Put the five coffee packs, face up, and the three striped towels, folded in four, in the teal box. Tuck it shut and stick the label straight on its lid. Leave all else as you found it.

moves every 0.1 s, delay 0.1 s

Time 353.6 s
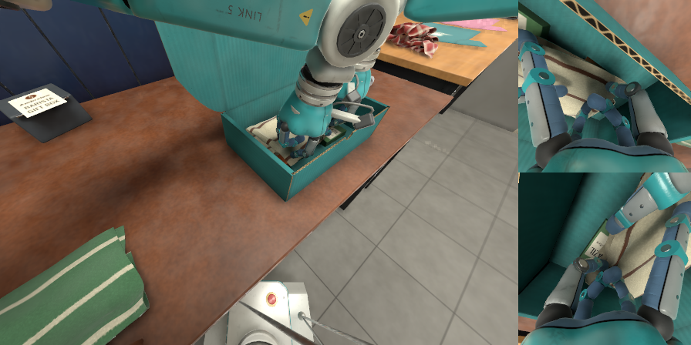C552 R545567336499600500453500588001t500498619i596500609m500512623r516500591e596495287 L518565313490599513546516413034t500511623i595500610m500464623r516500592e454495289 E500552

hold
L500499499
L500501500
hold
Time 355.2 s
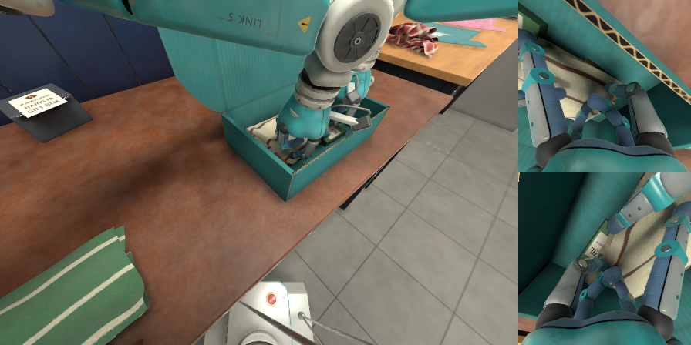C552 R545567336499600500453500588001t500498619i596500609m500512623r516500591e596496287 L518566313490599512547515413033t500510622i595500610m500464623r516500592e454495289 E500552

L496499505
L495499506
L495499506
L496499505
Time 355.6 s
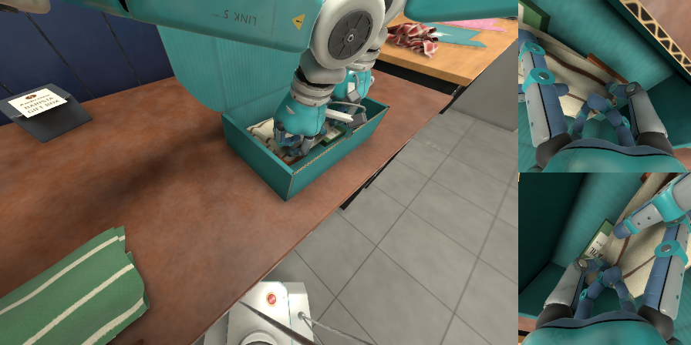C552 R545567336499600500453500588001t500498619i596500609m500512623r516500591e596496287 L516566315490599512547515413033t500510623i595500610m500464623r516500592e453495290 E500552

L497499504
L497499503
hold
L499499500
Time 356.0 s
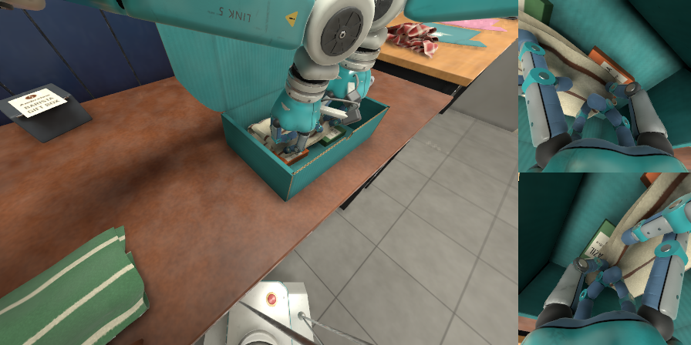C552 R545567336499600500453500588001t500498619i596500609m500512623r516500591e596495287 L514566317490599512547516413034t500511623i595500610m500464623r516500592e453495290 E500552

hold
hold
hold
L500496499498500498500
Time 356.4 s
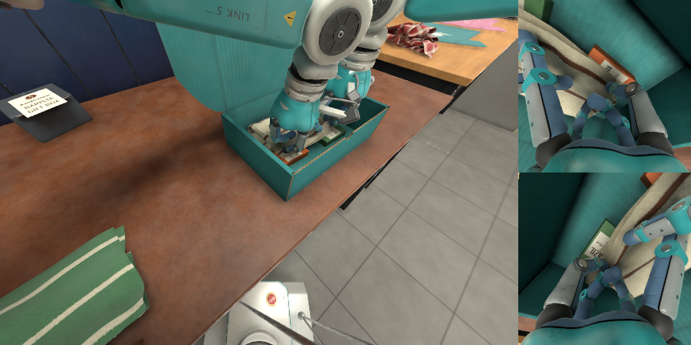C552 R545567336499600500453500588001t500498619i596500609m500512623r516500591e596495287 L514566317490599512547516413034t500511623i595500609m500464623r516500592e452495290 E500552

L499492499495501496500
L499490498495501495500
L499490498495500495500
L500490498495500496500
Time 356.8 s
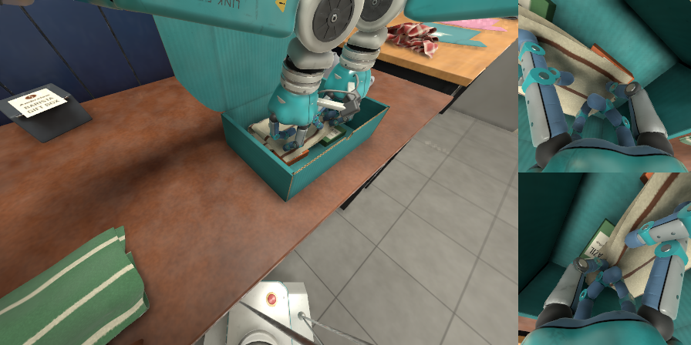C552 R545567336499600500453500588001t500498619i596500609m500512623r516500591e596495287 L514563317496600506546507412034t500511623i595500609m500464623r516500592e449494291 E500552

L500493499497500498500
hold
hold
Lt500505499m500491501r496500506
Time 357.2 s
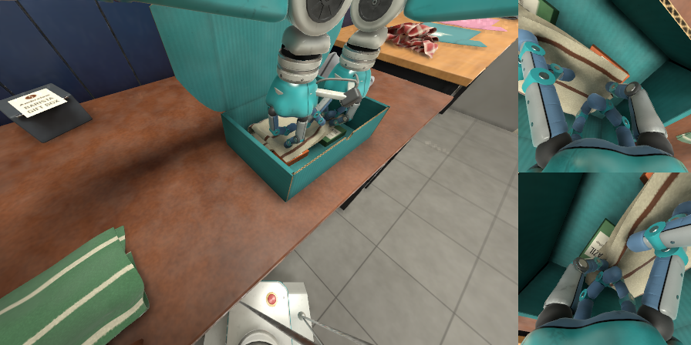C552 R545567336499600500453500588001t500498619i596500609m500512623r516500591e596495287 L514561316498600502546503411034t500511623i595500610m500464623r516500592e448494292 E500552

Lr495500507
Lt500505499m500490501r495500507
Lt500508500m500490500r495500507
Lt500509501m500490500r494500507
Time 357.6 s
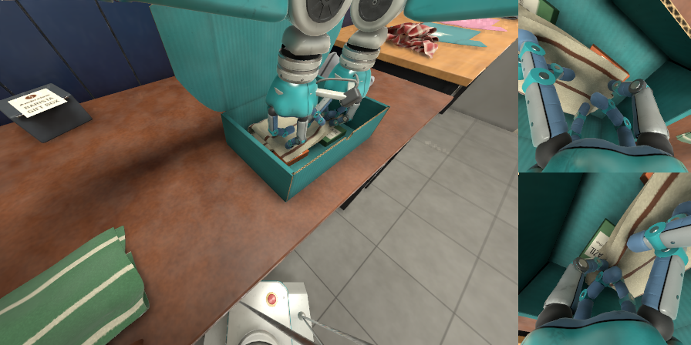C552 R545567336499600500453500588001t500498619i596500609m500512623r516500591e596495287 L514561316498600502546503411049t500517622i595500610m500454624r511500599e448494292 E500552

Lt500510501m500490499r494500506
Lt500511501m500490499r494500506
Lt500511501m500490499r494500506
Lt500511500m500490498r493500506
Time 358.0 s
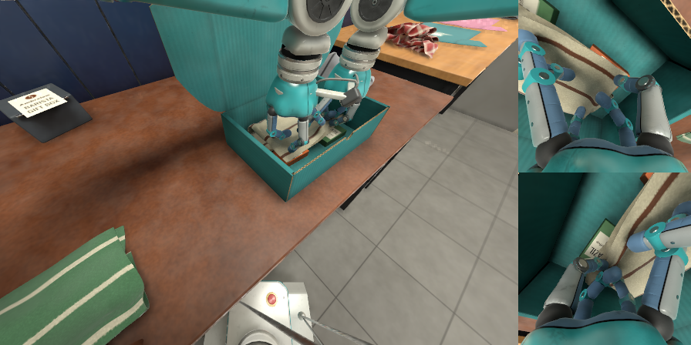C552 R545567336499600500453500588001t500498619i596500609m500512623r516500591e596495287 L514561316498600502546503411074t500530623i595500610m500442624r505500606e448494292 E500552

Lt500511500m500490498r493500506
Lm500490497r493500505
Lt500505500m500490497r493500505
Li503500498m500491497r492500505
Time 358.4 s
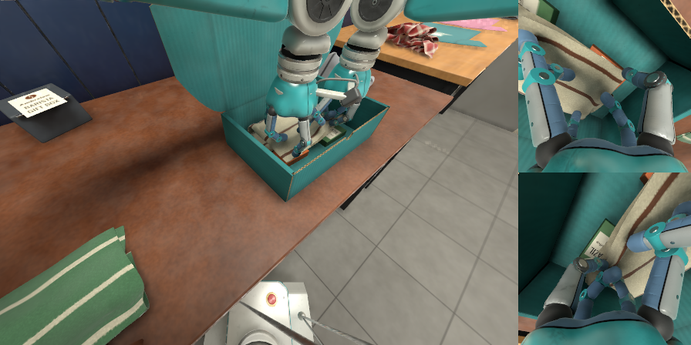C552 R545567336499600500453500588001t500498619i596500609m500512623r516500591e596495287 L514561316498600502546503411098t500542623i595500610m500430621r497500613e448494292 E500552

Li494500505m500492497r492500505
Li492500506m500494498r492500504
Li492500506m500495498r492500504
Li491500506m500496498r491500504
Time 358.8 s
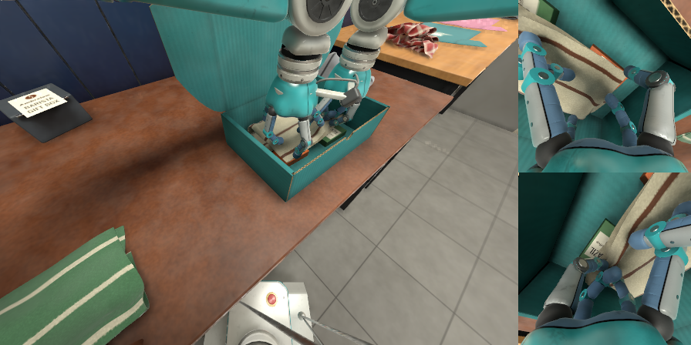C552 R545567336499600500453500588001t500498619i596500609m500512622r516500591e596496287 L514561316498600502546503411109t500543623i590500614m500421618r488500619e448494292 E500552

Li491500506m500496498r491500503
Li491500505r492500503
Lt500499500i491500505m500497499r494500502
Li491500505r496500501
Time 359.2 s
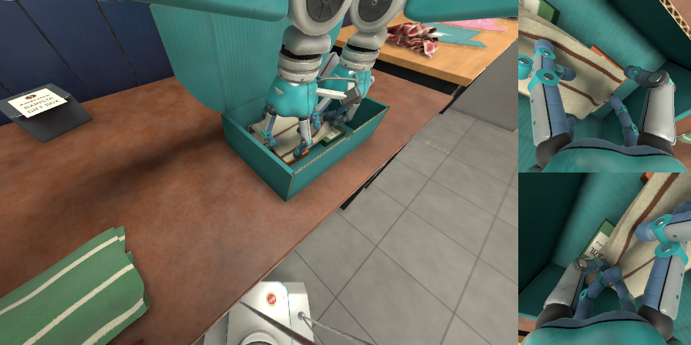C552 R545567336499600500453500588001t500498619i596500609m500512622r516500591e596496287 L514561317499600502546503411113t500543623i581500619m500417616r478500623e448494292 E500552

Li490500504m500498499
Li490500504m500497499
Li490500504
Li490500503m500497499
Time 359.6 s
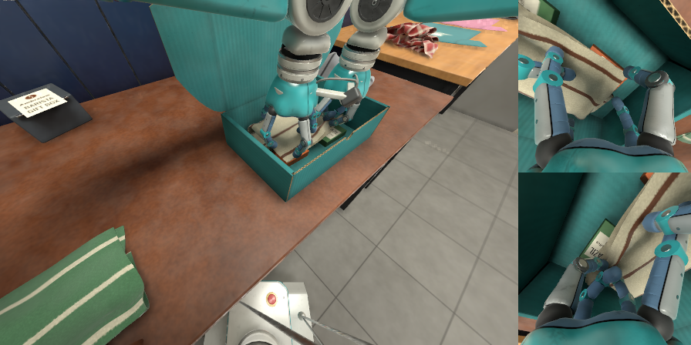C552 R545567336499600500453500588001t500498619i596500609m500512622r516500591e596496287 L514561317499600502546503411115t500542623i572500624m500413615r475500623e448494292 E500552

L500499499i490500503m500497498
Li490500503m500497498
Li490500502
Li490500502
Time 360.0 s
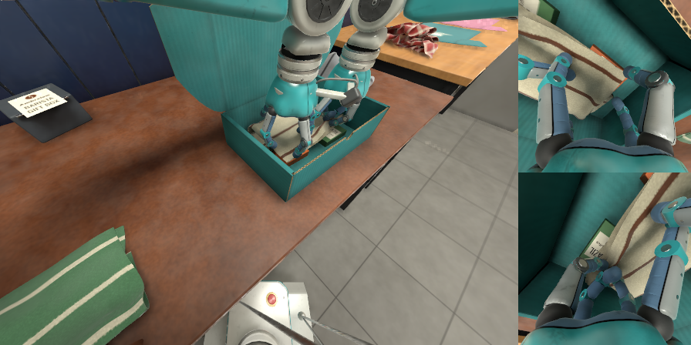C552 R545567336499600500453500588001t500498619i596500609m500512622r516500591e596495287 L514561316499600502547503412119t500542623i561500627m500410613r475500623e448494292 E500552

Li490500502
Li490500501
Lt500501500i490500501
Li490500500
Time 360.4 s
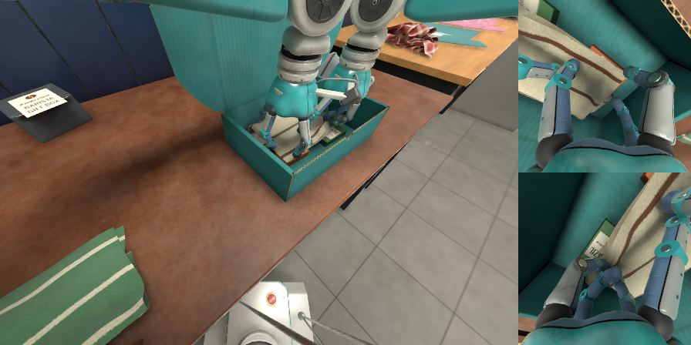C552 R545567336499600500453500588001t500498619i596500609m500512622r516500591e596495287 L514561316498600502547503412119t500542623i550500629m500410613r475500623e448494292 E500552

Li490500500
Li492500500
Li493500499
hold
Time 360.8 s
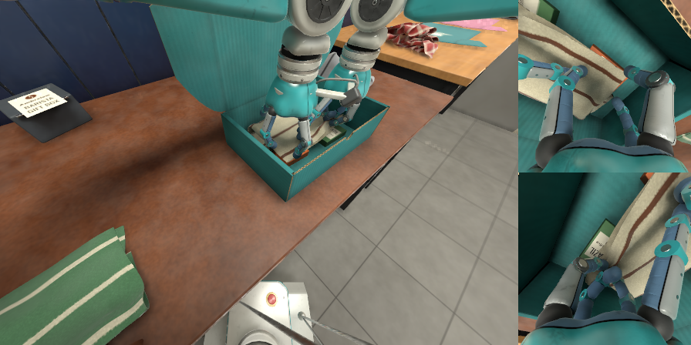C552 R545567336499600500453500588001t500498619i596500609m500512622r516500591e596496287 L514561316498600502547503412120t500543623i539500629m500410613r475500623e448494292 E500552

Li497500499
Li497500499
Li497500499
Li497500499
Li497500499
Li497500499
Li497500499
Li497500499
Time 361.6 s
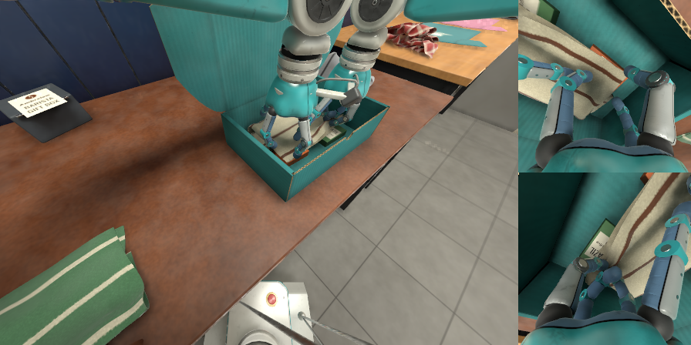C552 R545567336499600500453500588001t500498619i596500609m500512622r516500591e596495287 L514561316498600502547503412120t500543623i530500626m500410613r475500623e448494292 E500552

L500498499500501500500i497500499
L503499498499504500500i498500499
L506499497499506499500i498500499
L507500497499508499500i498500499
L506501497499508499500i498500498
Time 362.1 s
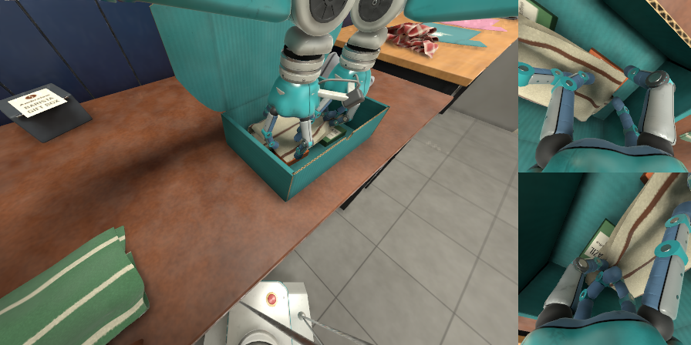C552 R545567336499600500453500588001t500498619i596500609m500512622r516500591e596495287 L516561316499600501541501409120t500543623i527500625m500410613r475500623e450494291 E500552

L505502498499505500500
L504504498499502500500i499500499
L503505498
L501505499
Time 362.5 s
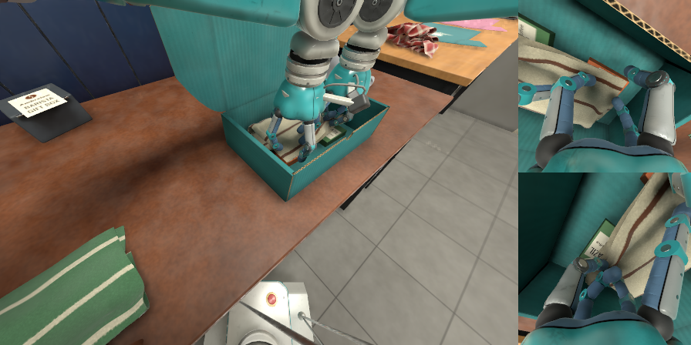C552 R545567336499600500453500588001t500498619i596500609m500512622r516500591e596495287 L518563315500600500534500406120t500543623i525500623m500410613r475500623e452494290 E500552

L500503499
hold
hold
hold
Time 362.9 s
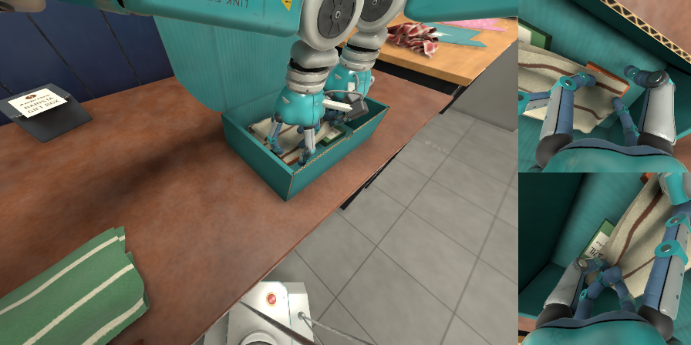C552 R545567336499600500453500588001t500498619i596500609m500512622r516500591e596495287 L518565315500600500534500406120t500543623i525500623m500410613r475500623e452495290 E500552

L500499500
L500501500
L500502499
L500503499
L500503499
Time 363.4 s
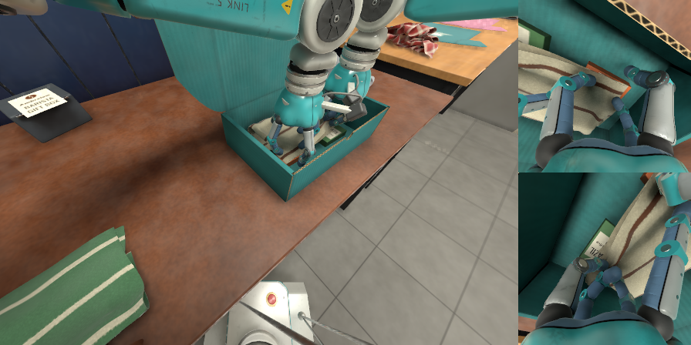C552 R545567336499600500453500588001t500498619i596500609m500512622r516500591e596495287 L518566315500600500535500406120t500543623i525500623m500410613r475500623e453496290 E500552

L500503499500501500500
L499504499
hold
hold
L499503499
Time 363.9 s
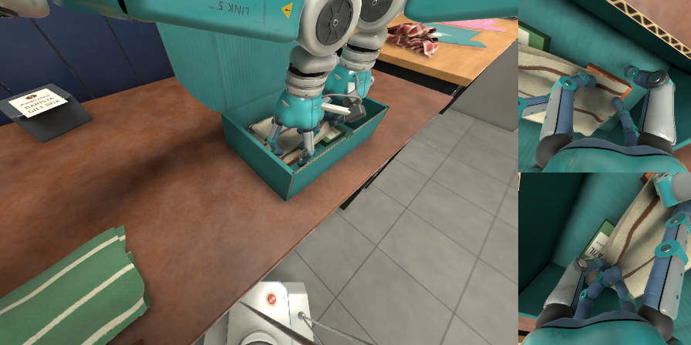C552 R545567336499600500453500588001t500498619i596500609m500512622r516500591e596496287 L519567316500600500534500406120t500543623i524500622m500410613r475500623e453496290 E500552

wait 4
Li496500501r504500501
Lr505500500
Li496500500r505500500
Li495500500r506500499
Li495500500r506500499
Li495500500r506500499
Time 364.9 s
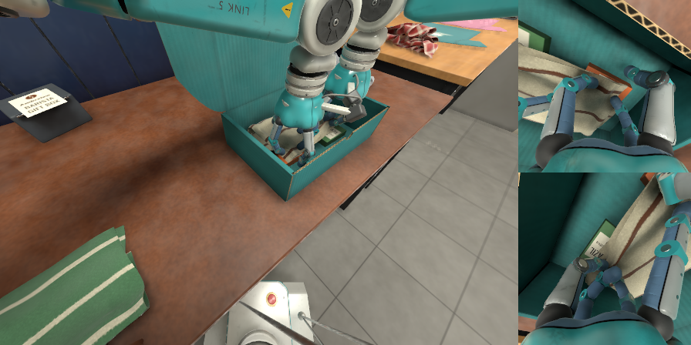C552 R545567336499600500453500588001t500498619i596500609m500512622r516500591e596496287 L519567316500600500534500406120t500543623i519500622m500410613r480500623e453496290 E500552

Li495500499r506500499
Li494500499r506500499
Li494500499r506500498
Li495500499r506500498
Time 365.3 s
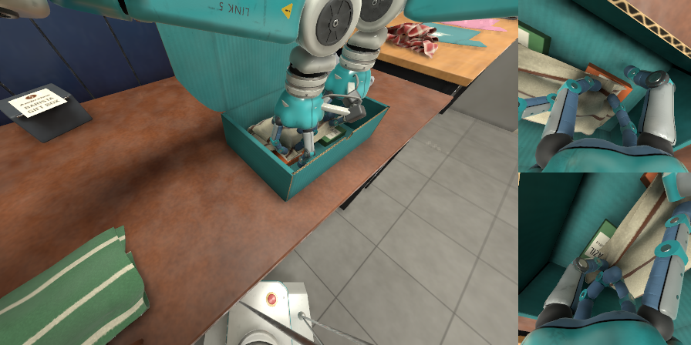C552 R545567336499600500453500588001t500498619i596500609m500512623r516500591e596496287 L519567316500600500534500406120t500543623i515500621m500410613r487500621e453496289 E500552

Li494500499r506500498
Li494500498r506500498
Li494500498r506500498
Li494500498r506500497
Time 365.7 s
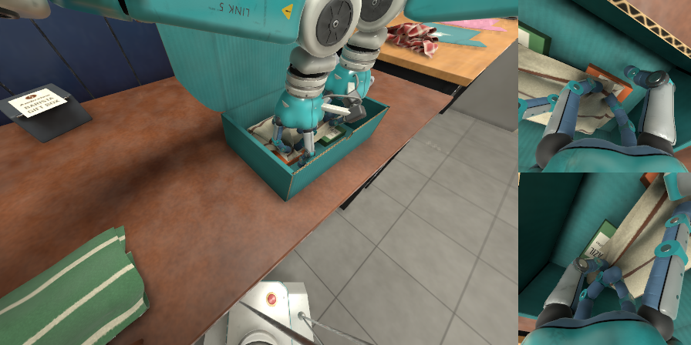C552 R544567335499600500453500588001t500498619i596500609m500512623r516500591e596496287 L519567316500600500534500406120t500543623i512500621m500410613r493500620e453496289 E500552

L498501498i494500498r506500497
Lr506500497
Lr506500497
Lr506500497
Lr507500497
Li496500500r508500495
Li492500497
Li492500496r508500495
hold
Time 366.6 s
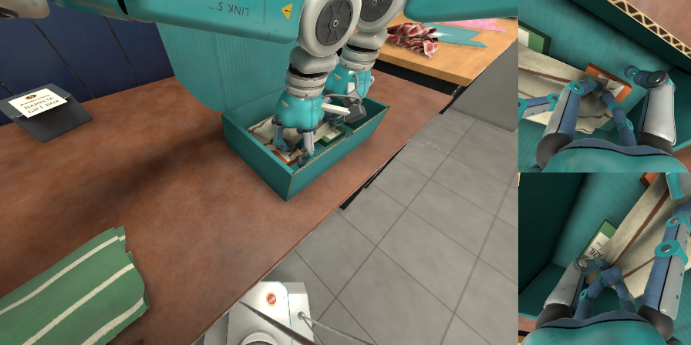C552 R544567336499600500453500588001t500498619i596500609m500512623r516500591e596496287 L518567316500600500534500406120t500543623i513500622m500410613r497500618e453496290 E500552

hold
hold
Li492500497r507500495
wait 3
R500495500 L499498498
R500492500 L499495498
R500490500 L499493499
R501490499 L499491499
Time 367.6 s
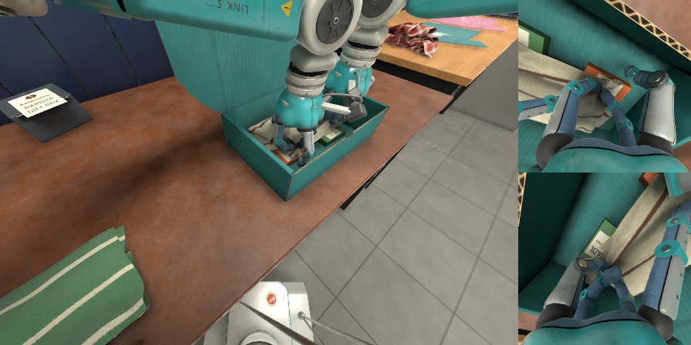C552 R544565336499600500453500588001t500498619i596500609m500512623r516500591e597494288 L518566315500600500534500406120t500543623i513500622m500410613r499500617e452495290 E500552

R501490498 L500490498i491500496
R500491499 L500490498
R500491499 L500491498
R500491499 L499491498
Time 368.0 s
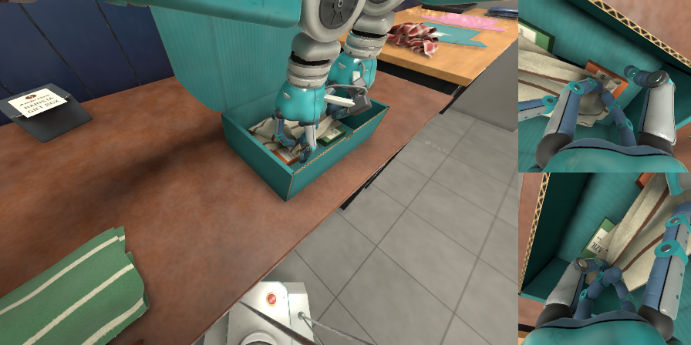C552 R545562336499600500453500588001t500498619i596500609m500512623r516500591e598493288 L518562315500600500534500406120t500543623i513500622m500410613r499500617e451493291 E500552

R500491499 L499491498
R500490500 L499491498
R500490500 L499491497500499501500
R500491499500500499500 L500491497
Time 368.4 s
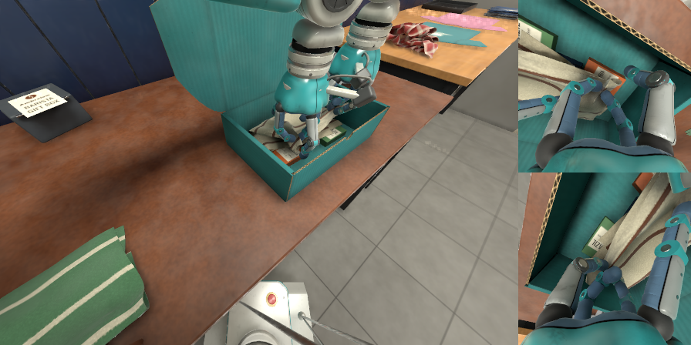C552 R544558336499600500453500588001t500498619i596500609m500512623r516500591e598491288 L518559314500600500534500406120t500543623i513500623m500410613r499500617e450491292 E500552

hold
L499498499
L499499499
Li491500496
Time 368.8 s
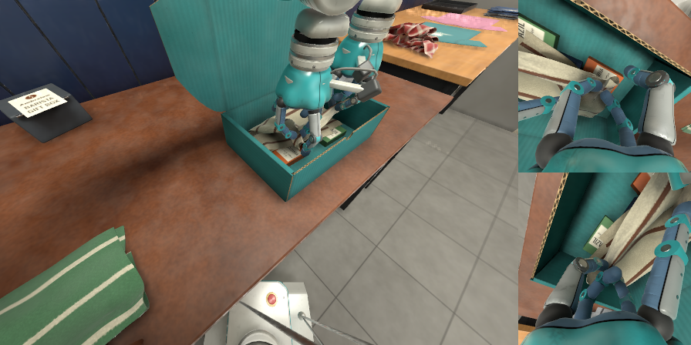C552 R544557336500600500453500588001t500498619i596500609m500512623r516500591e598491288 L518557314499600500535500406120t500543623i513500623m500410613r499500617e450491292 E500552

hold
R500497500 L500498499
R500494500 L499495499i491500496
R499490500501500501500 L498490500501500500500r505500497
R498485500 L498485501
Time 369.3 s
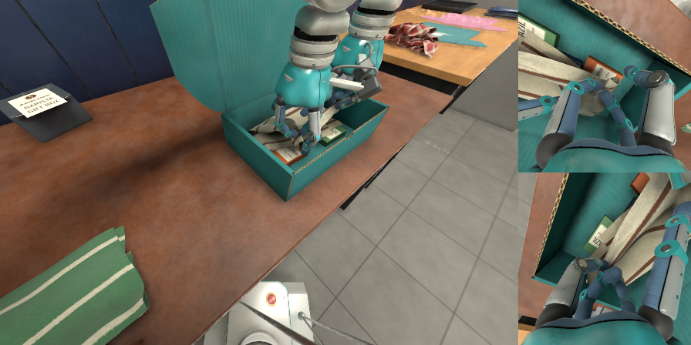C552 R544555336499600500453500588001t500498618i596500609m500512623r516500591e599490288 L518555314499600500535500406120t500543623i514500623m500410613r500500616e449490293 E500552

R497480500 L498480500501499501500
R497477500501500501500 L498477500501499501500
R498475499502500501500 L498475500501499501500
R498473498502500501500 L499473499502499502500
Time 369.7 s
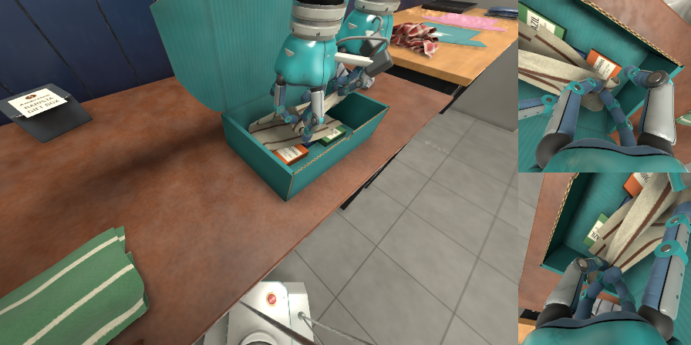C552 R543546336498600502453497588001t500498618i596500609m500512623r516500591e600486289 L517546315498600502536502407120t500543623i513500623m500410613r500500617e448485295 E500552

R499473498502500501500 L500473499502500502500
R499474498502500502500 L501473499502500501500
R500474498502500502500 L501473499502500502500
R501473497502500502500 L501473497502500502500
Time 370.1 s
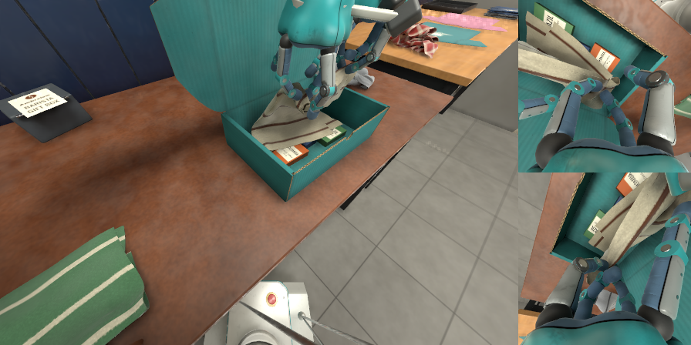C552 R543535336496600505453493588001t500498618i596500609m500512623r516500591e603481289 L517535315495600505536506407120t500543623i513500623m500410613r500500617e448478296 E500552

R503473496502500502500e509486498 L503474496502500502500e504489501
R504474494502500502500e511486497 L504474495503500502500
R504474493502500502500 L505474494503500502500
R504475493503500502500 L504475493503500503500
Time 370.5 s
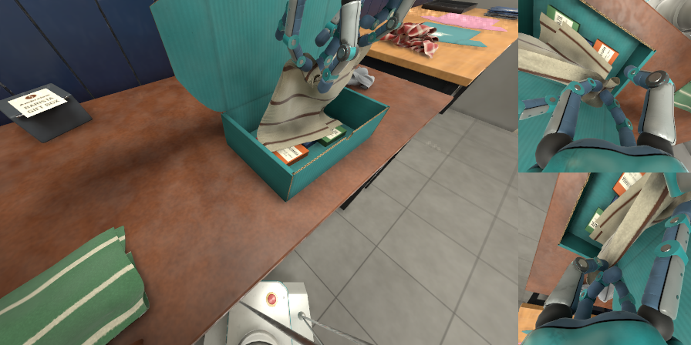C552 R544523334493599509454489588001t500498618i596500609m500512623r516500591e607475288 L518523313493599509536511407120t500543623i513500623m500410613r500500617e450472296 E500552

R505475493503500502500 L505475493503500503500
R505475492502500502500 L506474493502500502500
R505475491502500502500 L506475492502500502500e507481498
R507476491502500502500 L507476491502500502500e508475498
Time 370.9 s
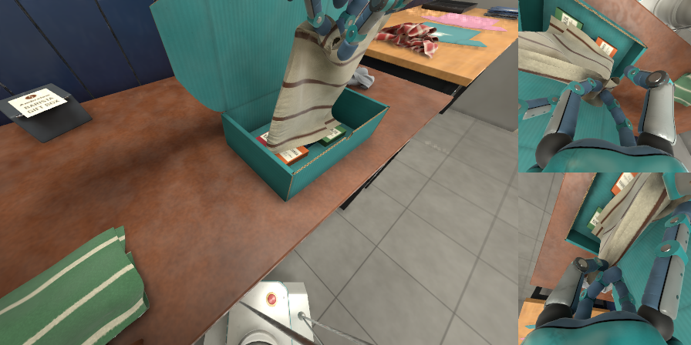C552 R546513332490599513454484587001t500498618i596500609m500512623r516500591e612471286 L520513310489599513535516408120t500543623i513500623m500410613r500500617e454465296 E500552

R508477489502500502500 L508477489502500502500e510473496
R508480489 L508480490502500501500e509475495
R506484491501500501500 L507483491502500501500
R505489492501500501500 L504488493
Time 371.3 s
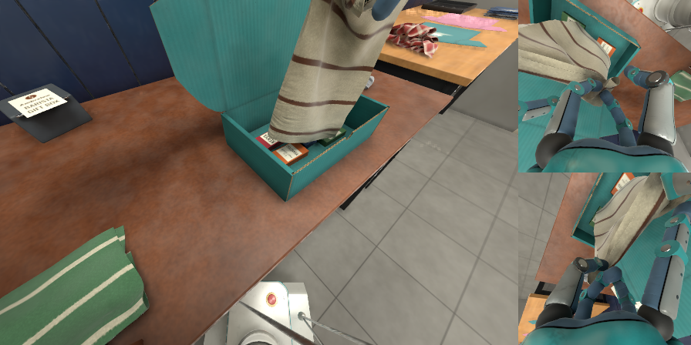C552 R550503328487598515455481587001t500498618i596500609m500512623r516500591e617467283 L524503307487598516535519408120t500543623i513500623m500409613r500500617e458453294 E500552

R504489495 L504489495
hold
R500497498 L501498498
hold
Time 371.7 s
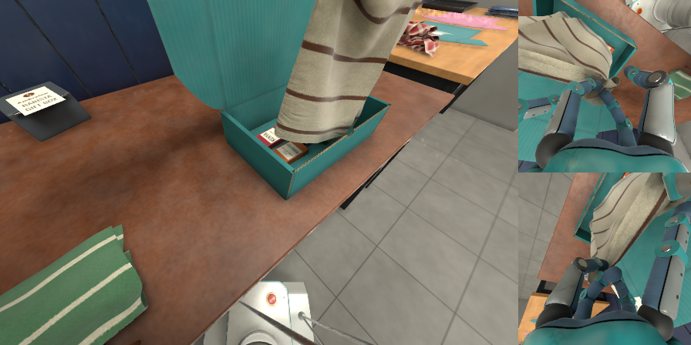C552 R551501326487598516455480587001t500498618i596500609m500512623r516500591e618466282 L525501305487598516535519408121t500543623i513500623m500409613r500500617e459451293 E500552

hold
R500499499 Lm500506504
Lm500509506
Lm500509506
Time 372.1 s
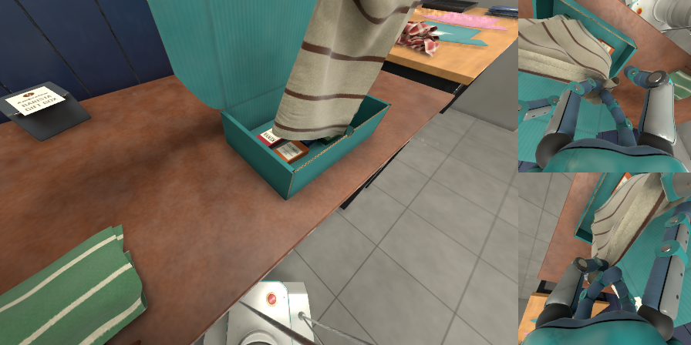C552 R551501326487598516455480587001t500498618i596500609m500512623r516500591e618466282 L525501305487598516535519408116t500543623i513500623m500414616r500500617e459451293 E500552

Lm500509505
Lm500509505
Lm500509505
Lm500510504
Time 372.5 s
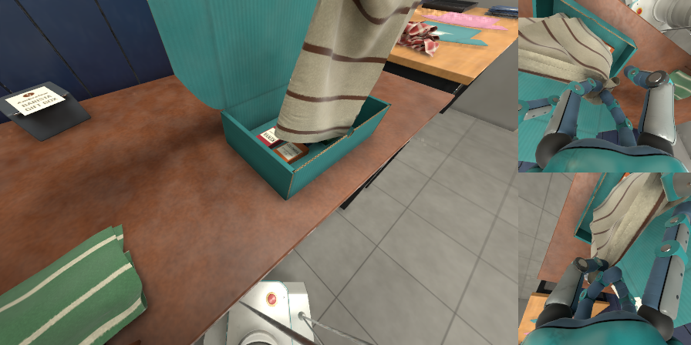C552 R551501326487598516455480587001t500498618i596500609m500512623r516500591e618466282 L525501305487598516535519408106t500543623i513500623m500424622r500500617e459452293 E500552

Lm500510504
Lm500510504
Lm500510503
Lm500510503
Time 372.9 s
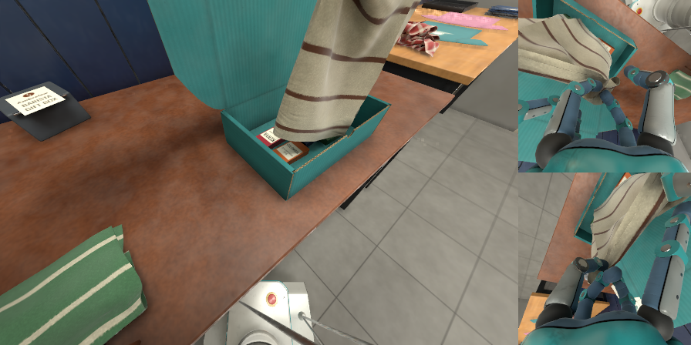C552 R551501326487598516455480587001t500498618i596500609m500512623r516500591e618466282 L525501305487598516535519408094t500543623i513500623m500436626r500500617e459451293 E500552

Lm500510502
Lm500510502
L500499499499500499500m500508501
R500499499500500499500 L500499498497500497500m500506501
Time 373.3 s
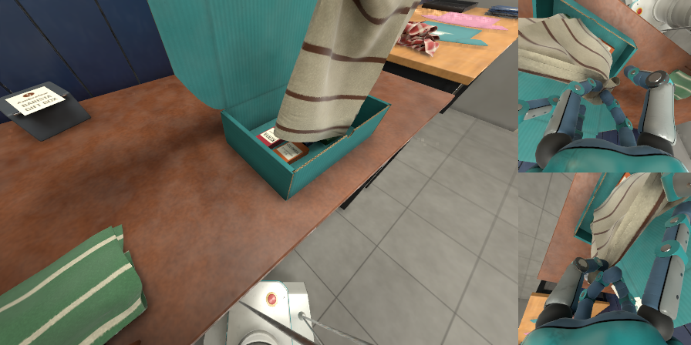C552 R551501326487598516455480587001t500498618i596500609m500512623r516500591e618466282 L525501305487598515535519408083t500543623i513500623m500447629r500500617e459452293 E500552

R500499499499500499500 L501500498494500496500m500504500
R500499499498500499500 L502500497493499495500m500504500
R500500499498500498500 L502500497492499493500
R500500499498500498500 L502501497490499492500m500503500
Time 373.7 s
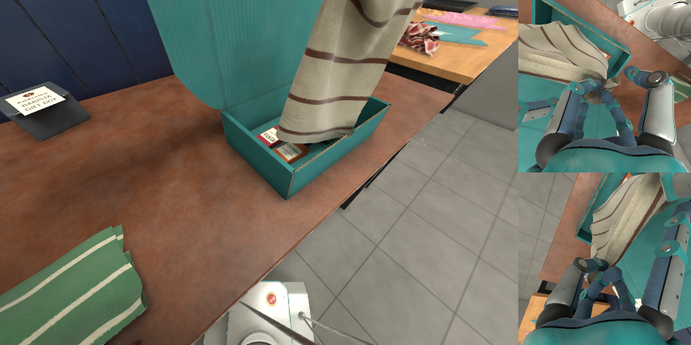C552 R551502326489598513454483587001t500498618i596500609m500512623r516500591e617465283 L526502304495600505537506407078t500543623i513500623m500452629r500500617e456455295 E500552

R500500499498500498500 L502501497490499491500
R500500499498500498500 L502501497490499491500
R500500499498500498500 L502501497490500492500m500502500
R500500498498499498500 L502501498490499492500
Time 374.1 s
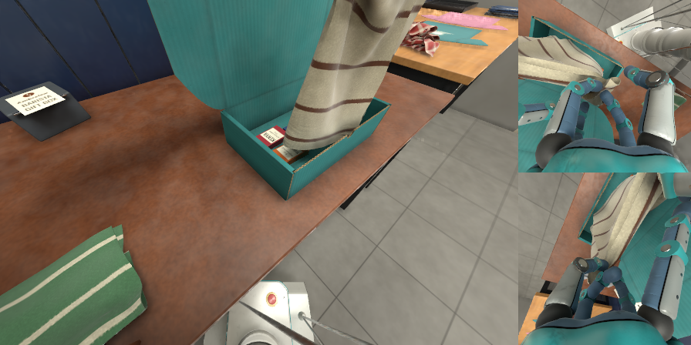C552 R551502326492599509454488588001t500498618i596500609m500512623r516500591e615465284 L527503303508599489537487408076t500543623i513500623m500454629r500500617e452460297 E500552

R500499498499500498500 L502501498489498491500m500502499
R500499498499500498500 L502501498489498492500
R500499498499500498500 L502501498490498493500m500501499
L502501497491499494500m500503499
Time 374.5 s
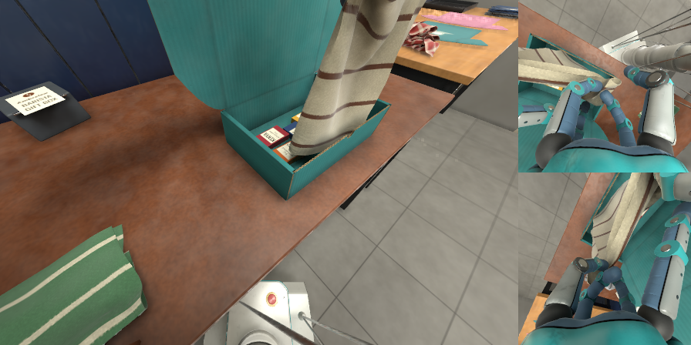C552 R551503326494600506453492588001t500498618i596500609m500512623r516500591e614465285 L528504302521595475536469412074t500543623i513500623m500456628r500500617e448466297 E500552

R500499499500500499500 L501501497494499496500
R500499499499500499500 L501500498496499497500m500503499
R500499499 Lm500503499
Lm500503499
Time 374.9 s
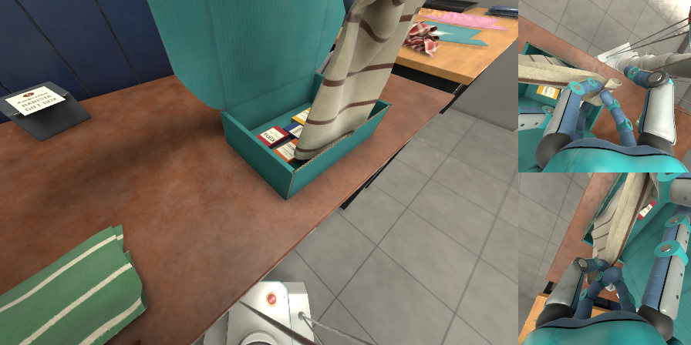C552 R551503326495600505453493588001t500498618i596500609m500512623r516500591e613465285 L529504301526591469535461415070t500543623i513500623m500460627r500500617e447469298 E500552

Lm500503499
Lm500503499
Lm500503499
Lm500503499
Lm500503499
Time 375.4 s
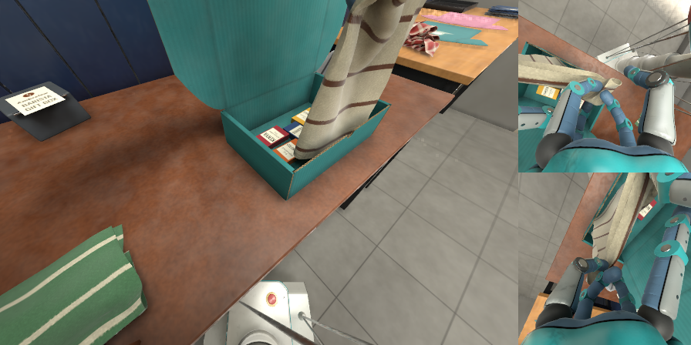C552 R551503326495600505453493588001t500498618i596500609m500512623r516500591e613465285 L529504301526592469535461415066t500543623i513500623m500464625r500500617e447469298 E500552

Lm500503499
Lm500503499
Lm500503499
Lm500502499
L500498498501500501500
L500498498502499502500m500501499
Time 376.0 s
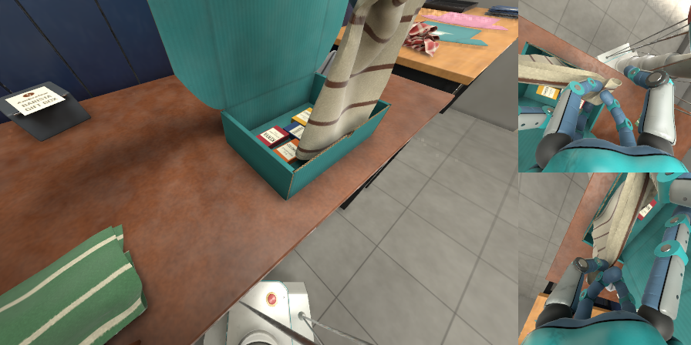C552 R551503326495600505453493588001t500498618i596500609m500512623r516500591e613465285 L529504301525592469535461415062t500543623i513500623m500468624r500500617e447469298 E500552

R499498499501499500500 L501499497504499504500
R498499500501498500500 L502499497506498506500
R497498500501498500500 L503499496508497507500
R496497500500499500500 L503500495509497509500
